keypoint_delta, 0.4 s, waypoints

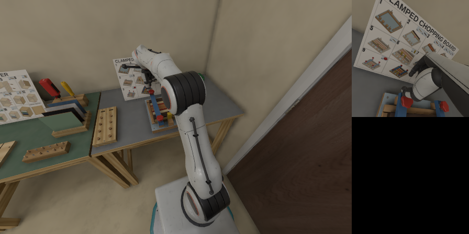R -194 480 761, 1 100 0, -6 0 100, 26, tips 27 34 177, 22 101 178, 9 61 105, -14 58 93, -31 56 84. Base. Head -19 47. Camera 595, 0 73 68, 100 0 0

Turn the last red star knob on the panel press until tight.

R535501486501500507495498497t491500499i500499500m500500500r500500500l501499500 B500500500
